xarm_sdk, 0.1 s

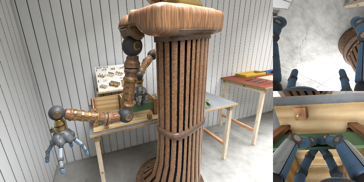R 331 7 141, 1 -1 -100, 93 36 1, 8, tips 0 -13 176, 11 -3 176, -2 14 176, -14 3 176. L 160 721 78, 0 0 -100, 89 -45 0, 195, tips 0 110 179, 110 0 179, 0 -110 179, -110 0 179. Base. Camera -696 828 683, 76 -58 -30, -62 -78 -7
right.set_servo_cartesian([330.8, 6.6, 140.6, 179.7, 0.7, 111.4])
right.set_gripper_position(36)
right.move_thumb(0.0, -13.5, 176.0)
right.move_index(11.4, -2.9, 176.1)
right.move_middle(-1.7, 14.4, 176.1)
right.move_ring(-13.5, 3.5, 176.2)
left.set_servo_cartesian([160.4, 720.9, 78.4, -179.9, 0.0, 63.0])
left.set_gripper_position(850)
left.move_thumb(0.0, 109.7, 178.9)
left.move_index(109.8, 0.0, 178.8)
left.move_middle(0.0, -109.8, 178.8)
left.move_ring(-109.8, 0.0, 178.8)
base.move(0.0, 0.0, 0.0)

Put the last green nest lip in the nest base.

right.set_servo_cartesian([331.2, 7.0, 135.0, 179.7, 0.7, 111.4])
right.set_gripper_position(0)
right.move_thumb(-7.0, 14.5, 154.0)
right.move_index(-22.6, 19.1, 147.1)
right.move_middle(18.2, -23.6, 143.1)
right.move_ring(23.1, -18.8, 144.4)
left.set_servo_cartesian([160.3, 721.2, 78.2, -179.9, -0.1, 63.0])
base.move(0.0, 0.1, 0.0)
